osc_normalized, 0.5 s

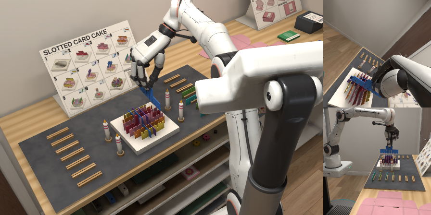R 629 16 211, 1 10 -99, -1 99 10, 0, tips 22 57 176, 35 74 177, 10 74 177, -14 61 80, -31 59 73. Base. Camera -227 401 914, 67 -34 -66, -49 -87 -4

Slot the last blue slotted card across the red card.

[-0.044, 0.081, -0.155, 0.009, -0.001, 0.148, 1.00, 0.000, 0.000, 0.000, 0.000, 0.000, 0.000, 0.000, 0.000, 0.000, 0.000, 0.000, 0.000, 0.000, 0.000, 0.000, 0.000, 0.000, 0.000]
